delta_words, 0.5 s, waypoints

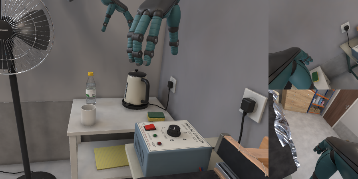R 60 68 409, 9 100 1, -63 7 -77, 96, tips 15 -12 123, 21 106 124, 4 106 125, -13 107 122. L -64 52 841, 2 99 -11, -97 -1 -25, 96, tips 15 12 123, 21 -106 124, 4 -106 125, -13 -107 122. Base. Camera 1075, 2 34 94, 100 -6 0

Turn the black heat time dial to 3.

R right 0 L right 0 B616500501
